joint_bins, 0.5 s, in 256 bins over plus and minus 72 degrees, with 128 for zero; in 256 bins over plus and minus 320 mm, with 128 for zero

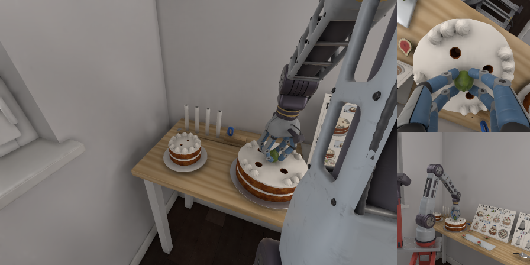R joints 42 9 127 0 44 -114, 607 -266 117, 0 0 -100, 31 95 0, 16, tips 19 -16 146, 18 16 146, -18 17 146, -18 -16 146. Torso joints 297. Base. Head -26 34. Camera 323 152 507, 74 -36 -57, -43 -90 0

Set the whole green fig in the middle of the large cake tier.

128 128 128 128 128 128 46 128 124 129 128 133 129 128 133 129 128 123 129 128 128 128 128 128 128
